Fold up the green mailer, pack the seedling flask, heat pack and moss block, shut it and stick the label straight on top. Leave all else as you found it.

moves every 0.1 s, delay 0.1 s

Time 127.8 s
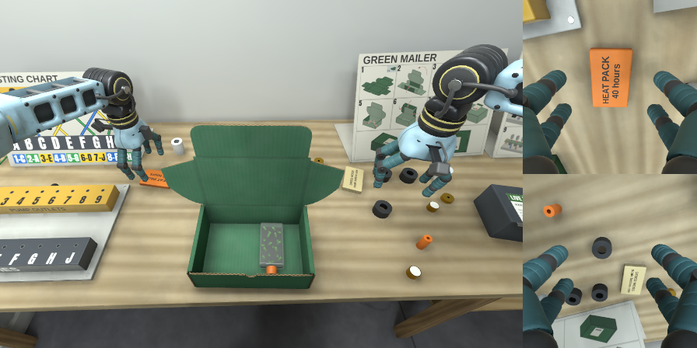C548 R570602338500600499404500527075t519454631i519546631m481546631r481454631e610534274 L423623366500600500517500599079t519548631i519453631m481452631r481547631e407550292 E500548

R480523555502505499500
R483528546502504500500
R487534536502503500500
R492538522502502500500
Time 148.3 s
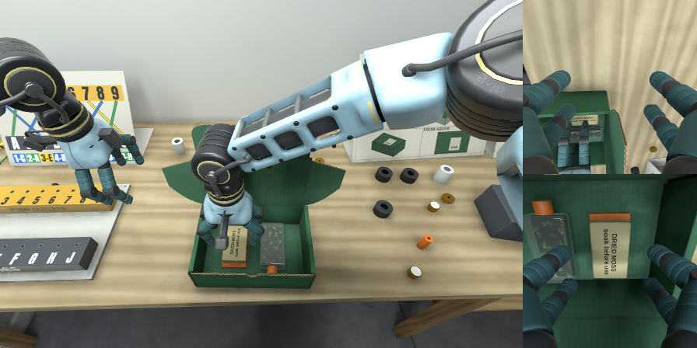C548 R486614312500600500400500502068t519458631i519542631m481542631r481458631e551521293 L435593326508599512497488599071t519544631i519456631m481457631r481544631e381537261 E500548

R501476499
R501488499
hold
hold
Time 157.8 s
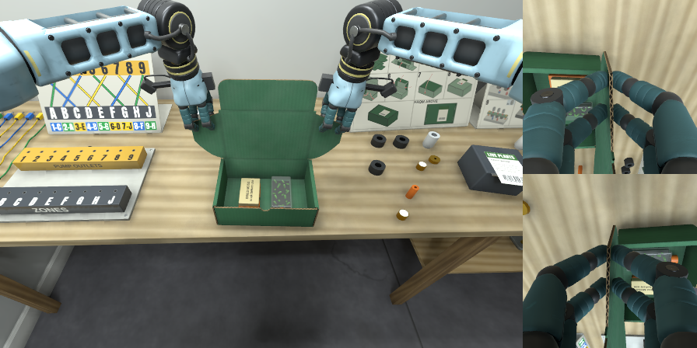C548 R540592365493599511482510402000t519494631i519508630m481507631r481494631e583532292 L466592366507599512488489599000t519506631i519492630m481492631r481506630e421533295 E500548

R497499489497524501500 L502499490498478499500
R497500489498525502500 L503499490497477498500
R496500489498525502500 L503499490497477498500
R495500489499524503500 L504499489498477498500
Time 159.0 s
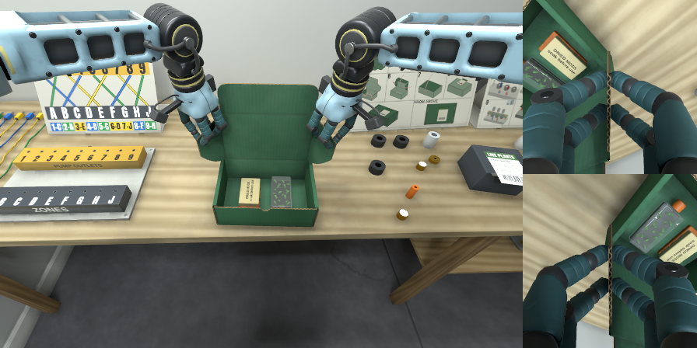C548 R535593355496599516414505449000t519494631i519508630m481507631r481494631e586525288 L470593358505599514421495561000t519506630i519492630m481492631r481506630e418527291 E500548

R492503490505524503500 L507501490504478497500
R491503490505523504500 L507501490504478497500
R491503491506523504500e494489496 L507501491505478497500
R491503491506523504500 L507502491505478496500
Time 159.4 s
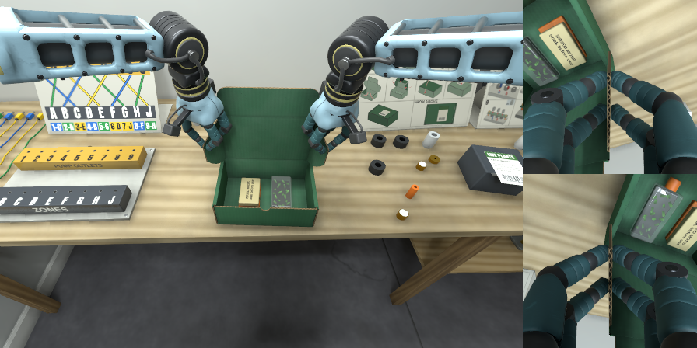C548 R533594353498597523403504475000t519494631i519508630m481507631r481494631e586522286 L472594355503598520408495539000t519506630i519492630m481492631r481506630e418523290 E500548

R491504492506523504500 L507502491505478496500
R492504493506521504500 L507502491505478496500
R493504494505518504500 L508502492506479496500
R496503495504512503500 L507502493506481496500
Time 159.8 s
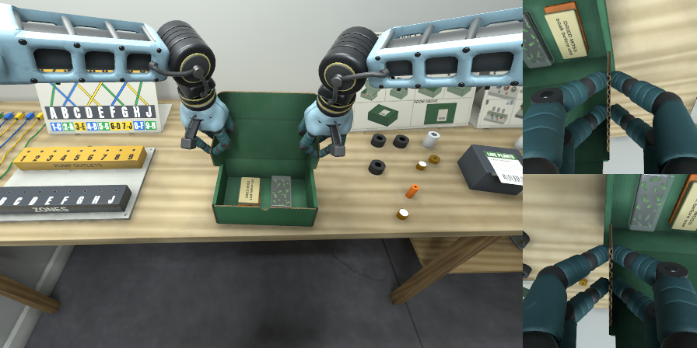C548 R530595351501595530400500501000t519494631i519508630m481507631r481494631e584518285 L475595353501596527401497514000t519506630i519492630m481492631r481506630e419520288 E500548

R498502497 L506502494505484496500
L504501496503489497500
hold
hold
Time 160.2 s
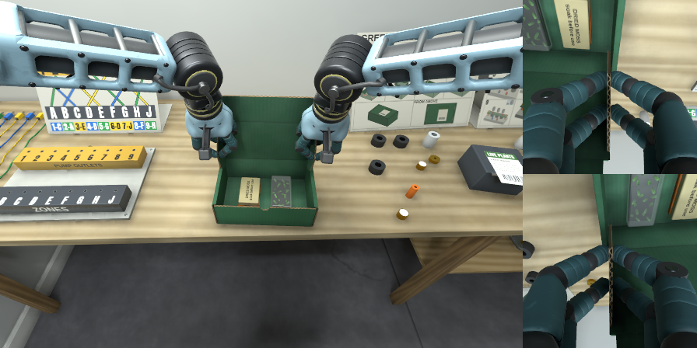C548 R529595350501595532400498509000t519494631i519508630m481507631r481494631e583517285 L477595351500595532400501495000t519506630i519492630m481492631r481506630e420518288 E500548

hold
hold
Le498504502
L501500498e489519507
Le481535512
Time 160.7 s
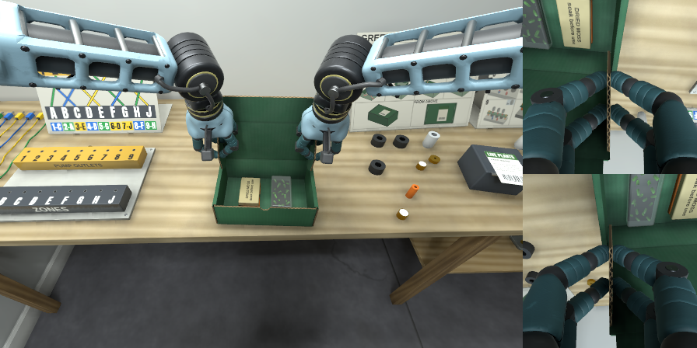C548 R529595350501595532400498509000t519494631i519508630m481507631r481494631e583517285 L477596351500595532400501495000t519506630i519492630m481492631r481506630e419520288 E500548

Le478548514
L500499500e481553514
Le486555512
Le491556510
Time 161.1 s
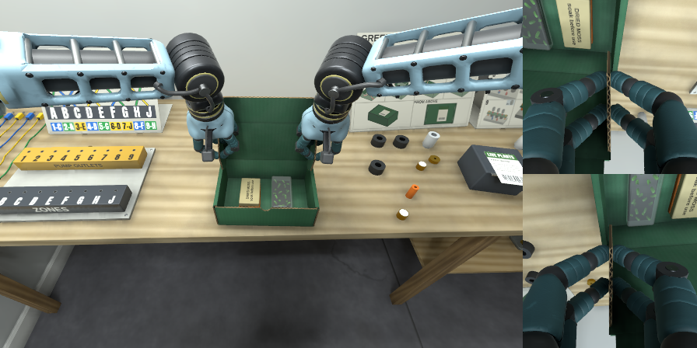C548 R529596350501595532400498509000t519494631i519508631m481507631r481494631e583517285 L477596351500595532400501496000t519506630i519492630m481493631r481506630e413536292 E500548

Le496556508
Re499501501 Le501558506
Le506558504
Le511557502
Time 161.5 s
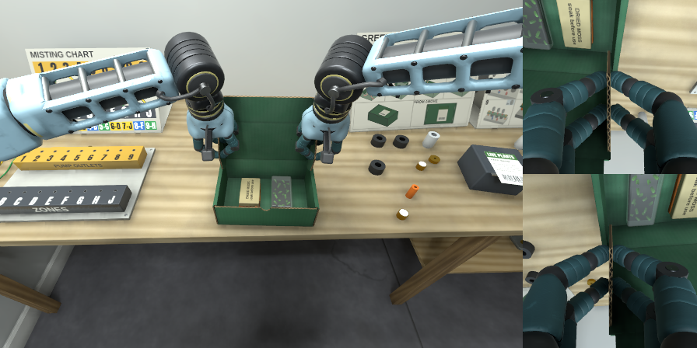C548 R529596350501595532400498509000t519494631i519508631m481507631r481494631e583517285 L477595351500595532400502496000t519506630i519492630m481493631r481506630e412555295 E500548

R500502496503499500500t500511494r500519489 L499502497504500500500e507547498
R500505492508499499500e504498497 L498505493508502501500e498533494
R500507489511499499500e506499496 L498506490510502501500
R500507490510500499500e506501497 L498507490510502501500
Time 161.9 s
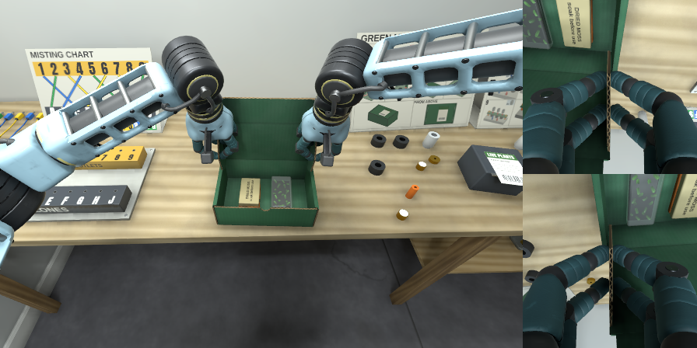C548 R529596349501593537400498508000t519494630i519508630m481507631r481494631e584516284 L477596350500593536400502497000t519506630i519492630m481492631r481506630e412568293 E500548

R489512486507496500500e514523508 L499506492509501500500
R484512485505494500500e533568519 L500505493508500500500
R496507492507499501500e544603519 L500505494508500500500
R509504499509503501500e538600510 L502505493508500500500t500489495i500518490m500515492r500480490
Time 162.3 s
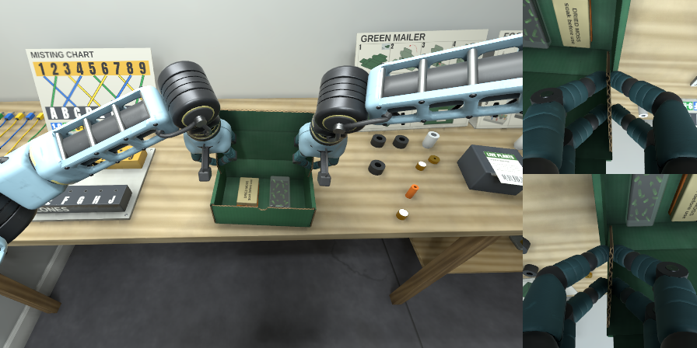C548 R526599344500589545400498503000t519494630i519508631m481504630r481490631e593532288 L476599348500589546400501497000t519505630i519492630m481495630r481509631e409570291 E500548

R514505501510505500500e525582501 L503505492508501500500
R509510494514502499500t500512495r500520491e514575495 L502510488513501500500e496503495
R504515487518501499500e510578489 L500515485518501500500e484512486
R503519484522499498500e508572483 L498520483522503500500
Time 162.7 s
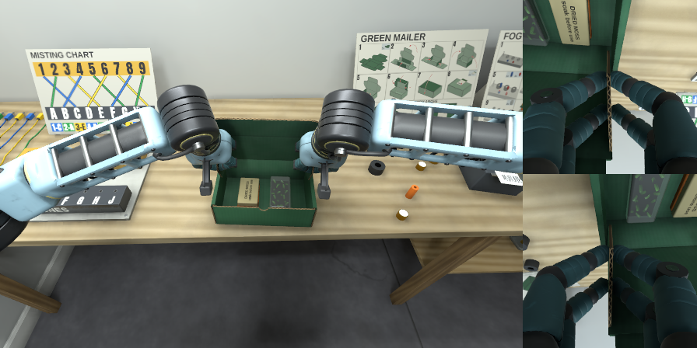C548 R528601344501583556400497506000t519494630i519508630m481506631r481493631e600560287 L476601345500583556400501498000t519506630i519492630m481493631r481507630e405572288 E500548

R504521485523498497500e508558479 L498521484522504501500m500517491
R504519487521496495500e507541480 L498520486520505503500
R503516490517496495500t500512494m500480488r500517491e506528484 L498516489517504503500
R502510493511497497500e503516490 L499511493511503502500
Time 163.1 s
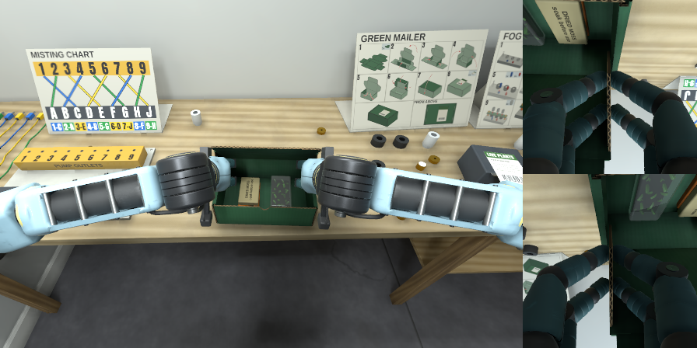C548 R529608339502565576400501502000t519494631i519508630m481507631r481494631e603576281 L475608341502565576400499503000t519506630i519492630m481493631r481506630e400577283 E500548

hold
hold
hold
hold
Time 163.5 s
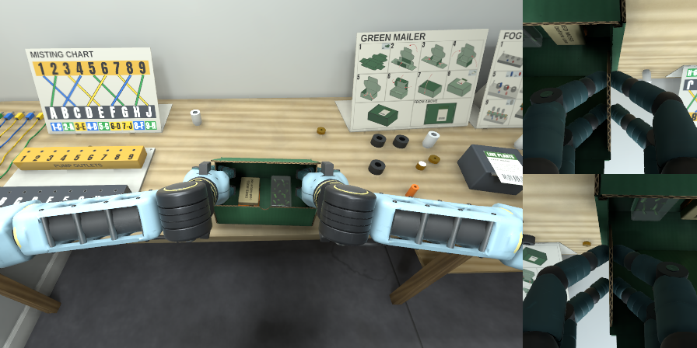C548 R529609339501561579400502501000t519494630i519508630m481507631r481494631e603577280 L475609340503561579400498505000t519506630i519492630m481493631r481506630e399578282 E500548

Rt500506497i500491496m500489495r500508496
Rt500501500i500500499m500499500r500499500
Rt500498500i500502500m500502500r500498500
Rt500496500i500504500m500504500r500496500
Rt500489500i500510500m500510499r500489500
Rt500475499i500522500m500523499r500478500
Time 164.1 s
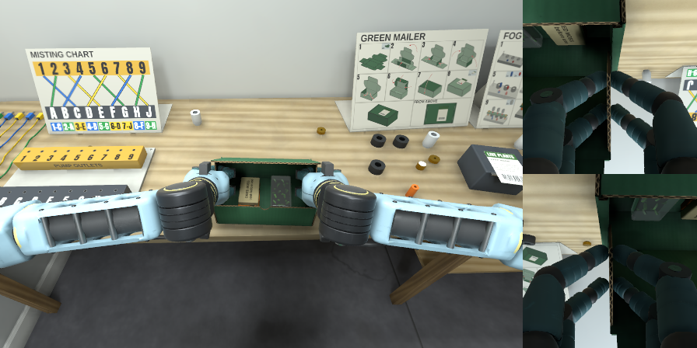C548 R529608339501561579400502501006t519489631i519512631m481512631r481489631e603577280 L475609340502561579400498505000t519506630i519492630m481493631r481506630e399578282 E500548

Rt500470500i500532500m500531499r500469500
Rt500465500i500538500m500537499r500463499
Rt500475500i500527500m500527500r500472499
hold
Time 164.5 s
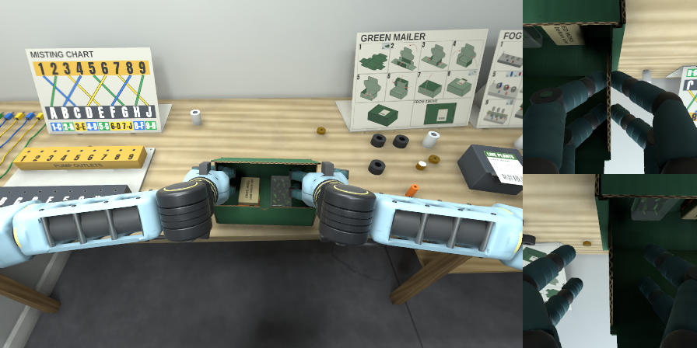C548 R529609339501561579400501501080t519452631i519548632m481547631r481454632e603577280 L475609340502561579400498505000t519506630i519492630m481493631r481506630e399578282 E500548

hold
Rt500498500
R500499499
Rr500499500
R500497496500501499500
R499495490499502499500
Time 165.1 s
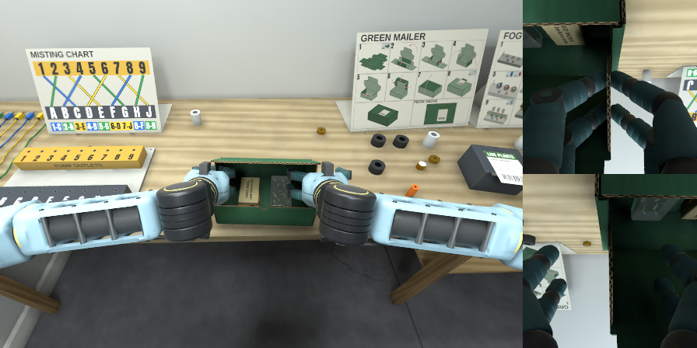C548 R529608338502561579400502501091t519446631i519554631m481554631r481446631e603577280 L475609340502561579400498505000t519506630i519492630m481493631r481506630e399578282 E500548

R500490483497502497500
R504486475494502495500
R511485476493499491500
R520489483493493489500
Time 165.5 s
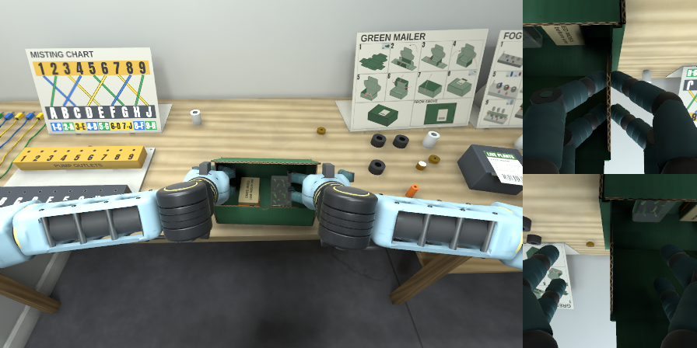C548 R530605333505564577400505502091t519446631i519554631m481554631r481446631e603576281 L475609340502561579400498505000t519506630i519492630m481493631r481506630e399578282 E500548

R528494493494488487500
R533497499495484486500
R534498501495482486500
R533497502495481486500
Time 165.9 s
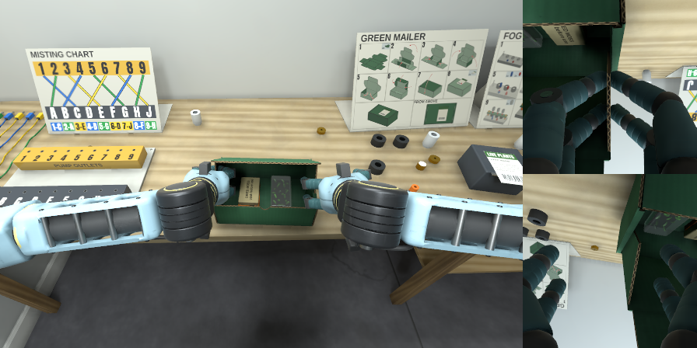C548 R539603330505568573403520488091t519446631i519554631m481554631r481446631e612570273 L475609340503561579400498505000t519506630i519492630m481493631r481506630e399578282 E500548

R528492504495481486500
R521485505495482486500
R513477506495482486500
R507471507495482486500
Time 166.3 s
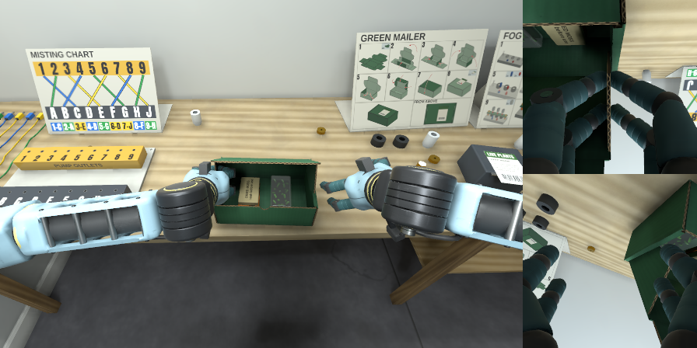C548 R548600332501572569412534466091t519446631i519554631m481554631r481446631e619564265 L475609340502561579400498505000t519506630i519492630m481493631r481506630e399578282 E500548

R503467508495482486500
R501466508495482486500
R500466508495481486500
R498467508495481486500
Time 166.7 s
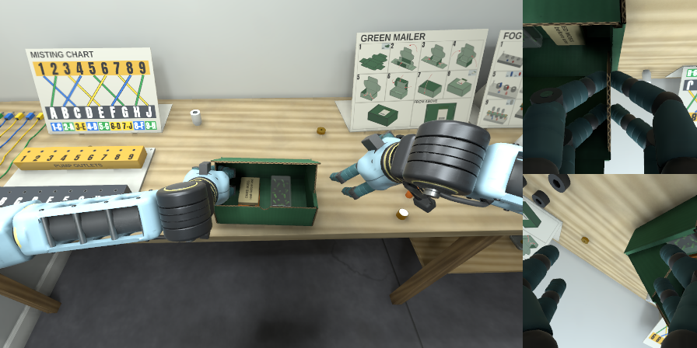C548 R549588335498577564431545444091t519446631i519554631m481554631r481446631e618559267 L475609340502561579400498505000t519506630i519492630m481493631r481506630e399578282 E500548

R493469508495481486500e488484519
R485473509495482486500
R477477510495482485500
R470480511495482486500
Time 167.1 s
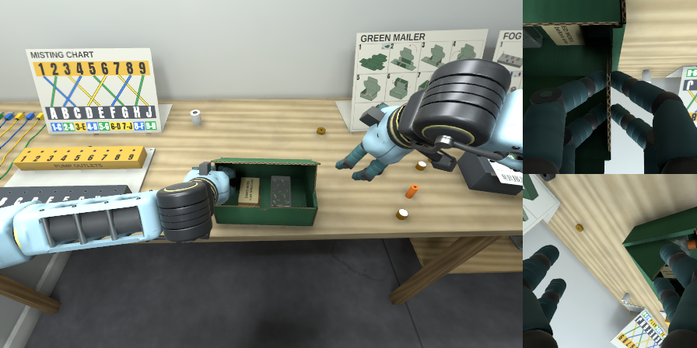C548 R545580338498581558453551428091t519446631i519554631m481554631r481446631e613555274 L475609340502561579400498505000t519506630i519492630m481493631r481506630e399578282 E500548

R465482512496482486500
R462483511496482487500
R457486509496484488500
R450490506497487490500
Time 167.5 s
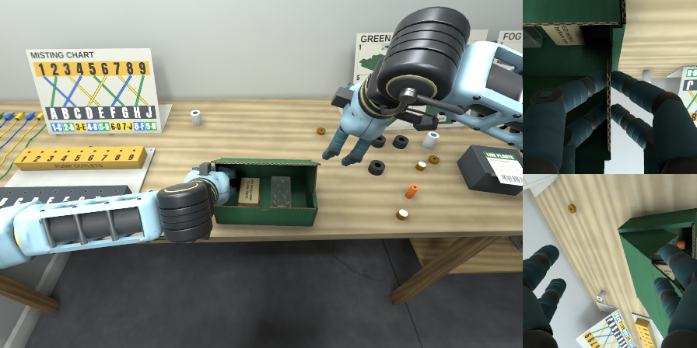C548 R533574342500585553478551417091t519446631i519554631m481554631r481446631e601550286 L475609340502561579400498505000t519506630i519492630m481493631r481506630e399578282 E500548

R442494504498490493500
R436498503499492495500
R433500502499493496500
R432501501499494496500
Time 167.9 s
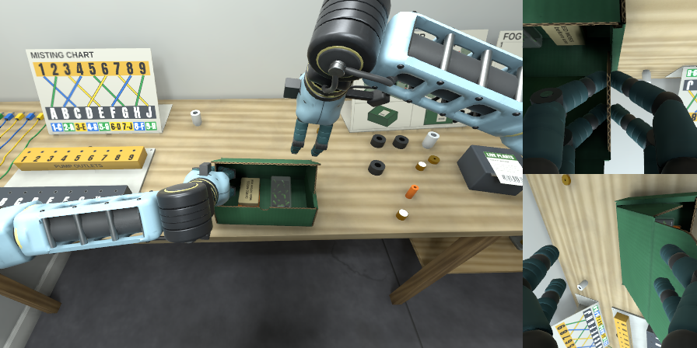C548 R513573344501586550491550414091t519446631i519554631m481554631r481446631e583547296 L475609340502561579400498505000t519506630i519492630m481493631r481506630e399578282 E500548

R439501500500495497500
R452501499500496498500
R470501499
R485500499
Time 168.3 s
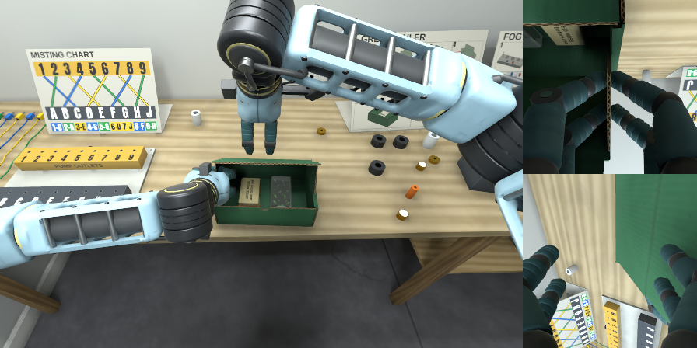C548 R497573344502587549497549413091t519446631i519554631m481554631r481446631e567545300 L475609340503561579400498505000t519506630i519492630m481492631r481506630e399578282 E500548

hold
hold
hold
hold
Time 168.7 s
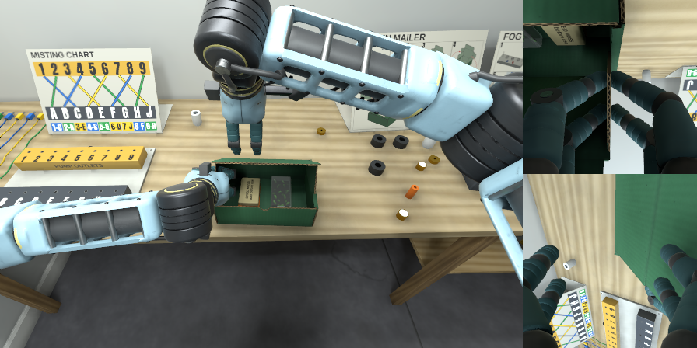C548 R494573344501587550497550413091t519446631i519554631m481554631r481446631e565545300 L475609340503561579400498505000t519506630i519492630m481492631r481506630e399578282 E500548

hold
R501500500
R502500500
hold
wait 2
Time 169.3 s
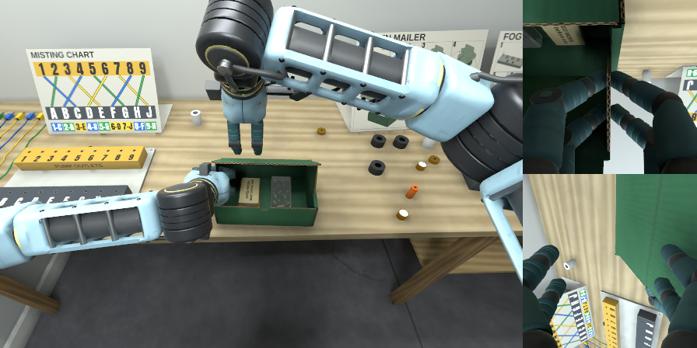C548 R494574344501587550497550413091t519446631i519554631m481554631r481446631e566545300 L475609340503561579400498505000t519506630i519492630m481492631r481506630e399578282 E500548

R500500498 Lt500492496i500514493m500514493r500486493
R500502497 L500499498t500497499i500505498m500505498r500495498
R500504494 Lt500501500i500499500m500499500r500501500
R500506493 L501499497t500503500i500497500m500497500r500503500
R500506493 L501496493499499501500t500505500i500495500m500495500r500505500
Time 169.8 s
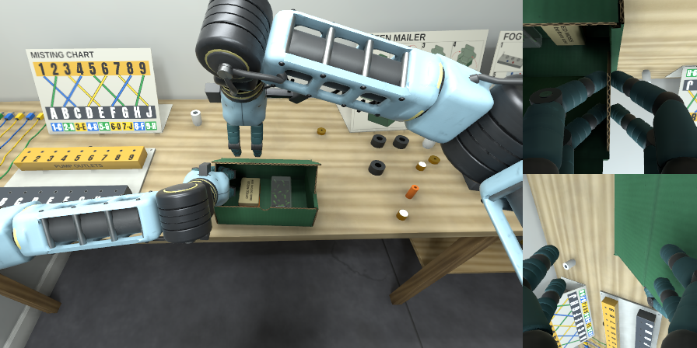C548 R494575343501587550497550413091t519446631i519554631m481554631r481446631e566545300 L475609340503561579400498505001t519508631i519490631m481490631r481508631e399578281 E500548

R501504494 L500492487498498502500t500518500i500482500m500483500r500518500
R501503496 L496486480497499504500t500527500i500472500m500473499r500528500
R501501497 L490484476497501506500t500533500i500464500m500465499r500536500
L481487481498507508500t500538500i500460500m500461500r500540500
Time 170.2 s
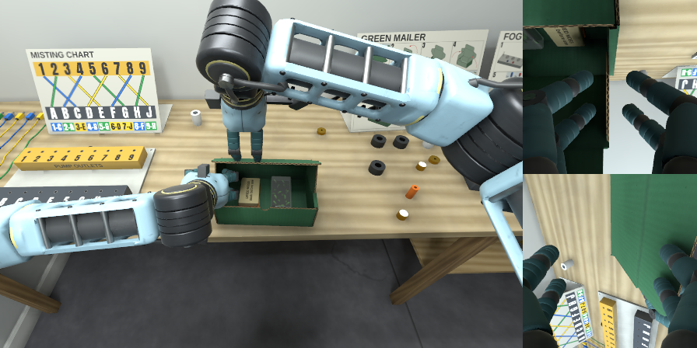C548 R494576342501587550497550413091t519446631i519553631m481553632r481446631e566546300 L473605333500564577400494505061t519538631i519461631m481462631r481537632e399577282 E500548

Rm500501499 L472492491501513509500t500527500i500471500m500470500r500531500
L466497499503518510500t500518499
Ri500502499 L464499503504521510500m500492499
Rm500501500 L466499505504522509500r500503499
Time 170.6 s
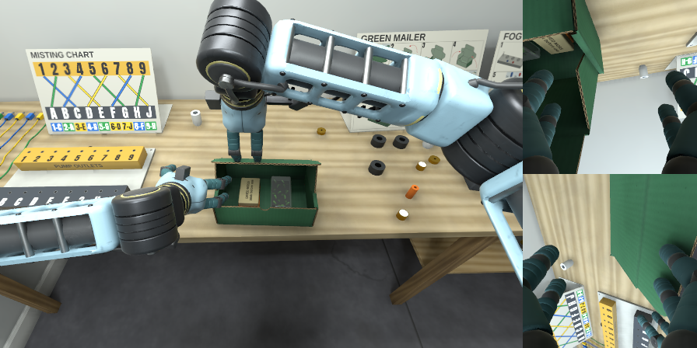C548 R494576342501587550497550413091t519446631i519553631m481553631r481446631e566546300 L464604333507562578404484522106t519561631i519439632m481439632r481561632e386571271 E500548

L469498508505522509500
L476497515505522509500
L484497522505522509500
Ri500502500m500501500 L491497528505522509500
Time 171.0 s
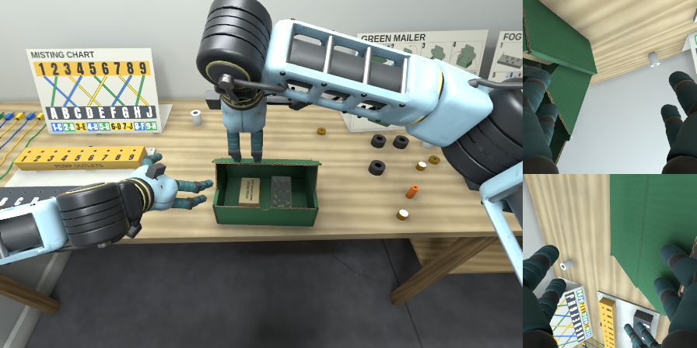C548 R494576342501587550497550413091t519446631i519554631m481554631r481446631e567546301 L455604337521560577415472544108t519562631i519438631m481438631r481562631e378564257 E500548

L495497531505521510500
L497496532505521510500
Ri500502500m500501500 L498496532505522509500
L498496532504522509500
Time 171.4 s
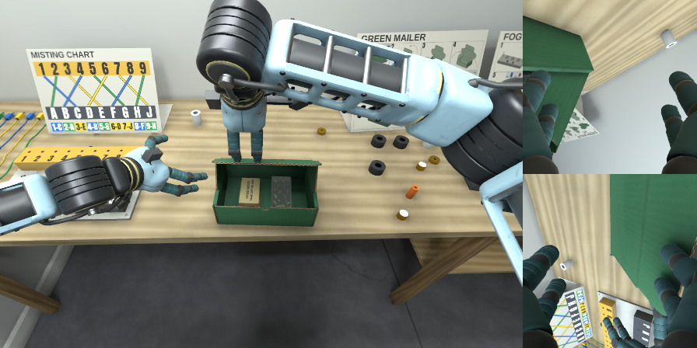C548 R494576342501587550497550413092t519446631i519554631m481554631r481446631e567546300 L454603349535559573435459564108t519562631i519438631m481438631r481562631e378562258 E500548

L498496533504522509500e506492517
L502496535505521509500
L507497539505521509500
L518499544505521509500
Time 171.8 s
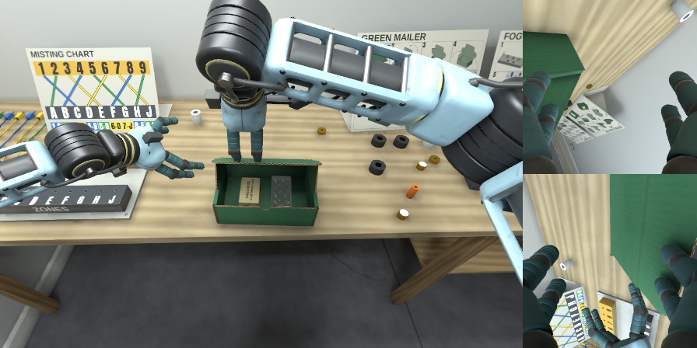C548 R494575342501587550497550413092t519446631i519554631m481554631r481446631e567546300 L454602360545559567454451574108t519562631i519438631m481438631r481562631e381560265 E500548

L528501549505520509500
L537504553505520509500
Ri500502499 L542505552504519509500
L549506544504516507500
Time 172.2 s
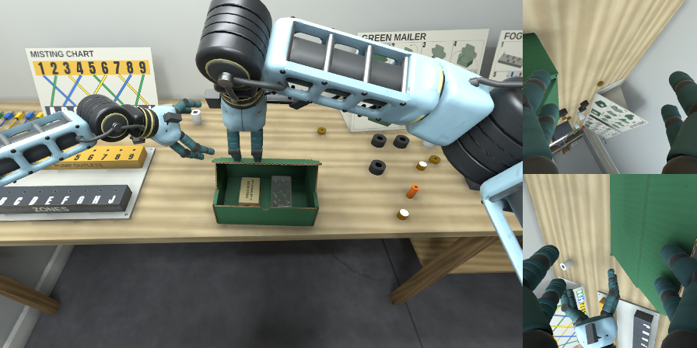C548 R494575342501587550497550413092t519446631i519554631m481554631r481446631e567546300 L466603379555562556481443580108t519562631i519438631m481438631r481562631e393562281 E500548

L556506533503513506500
L562508520503510505500
L564511511501508504500
L555516504498505503500
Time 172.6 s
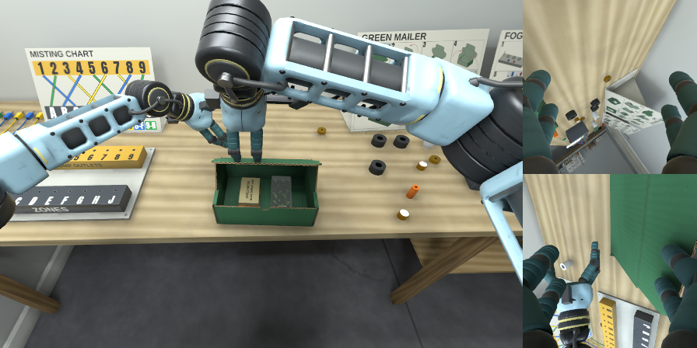C548 R494575341501587550497550413092t519446631i519554631m481554631r481446631e566546300 L485606387559563551494441580108t519562631i519438631m481438631r481562631e411564293 E500548

L541521499494503502500
Ri500501500m500499500 L524526495490502502500
L512526492488501501500
L504521492489500500500
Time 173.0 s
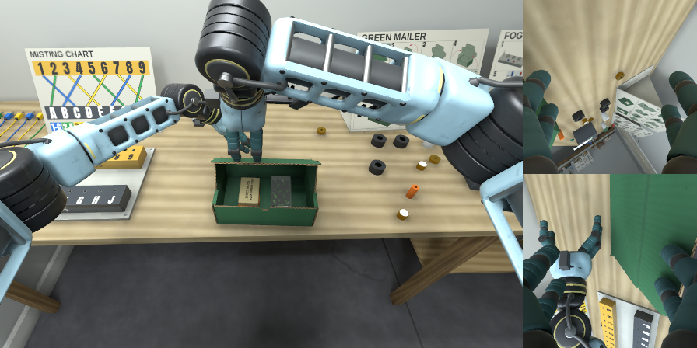C548 R494575341501587550497550413092t519446631i519554631m481554631r481446631e566546300 L493614386559569542497450587108t519562631i519438631m481438631r481562631e422567297 E500548

L501514493492500500500
L501507495
hold
hold
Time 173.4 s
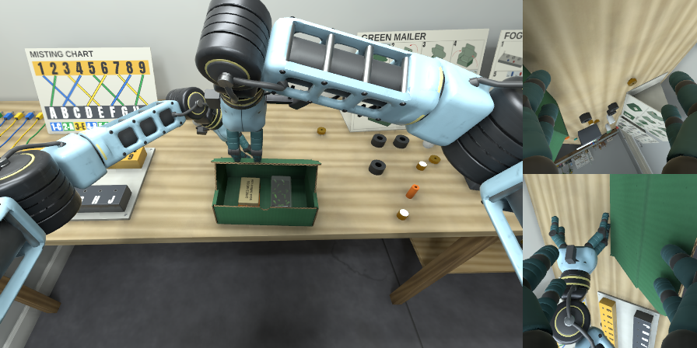C548 R494575341501587550497550413092t519446631i519554631m481554631r481446631e566546300 L493617385559571538497455589108t519562631i519438631m481438631r481562631e424568297 E500548

Ri500501501 L500499498
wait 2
R500508491500499500500 L500498497502499500500
R499518484500497500500 L500497496505499500500
R497529475500492499500i500502499 L500493494511499500500
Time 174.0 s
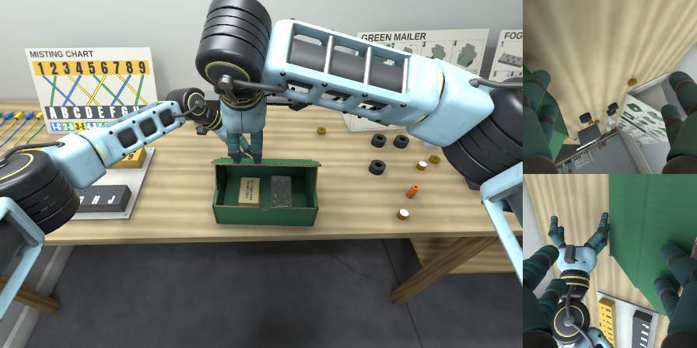C548 R494578339501587550498550413091t519446631i519553632m481554631r481446631e567547300 L493617385558571540496453588108t519562631i519438631m481438631r481562631e422568297 E500548

R495535470500487499500e511516500 L500490493517500500500
R493539469500482498500m500501500e511515499 L500488492522500500500
R492540470500479496500i500502499 L500488491524500499500
R491540474500478493500 L501489489524501499500
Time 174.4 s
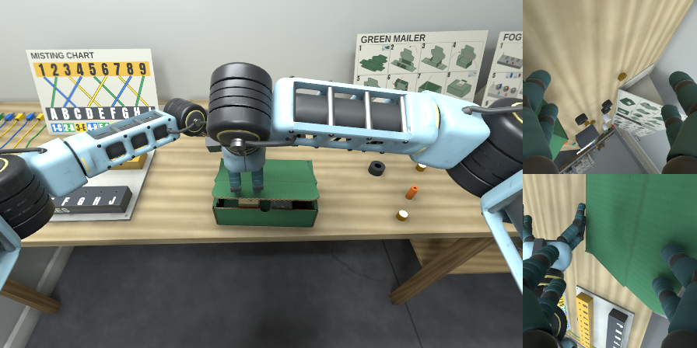C548 R491592329493587550518550415093t519446631i519555631m481552632r481446631e570552300 L493613383558558557496432573108t519562631i519438631m481438631r481562631e414567294 E500548

R491540477501479491500i500499500m500504499 L501489488523501499500
R492541479505480490500 L502491488520501499500
R493541479509483489500 L502493489517501499500
R494538482512489488500m500504499 L501495493512501499500
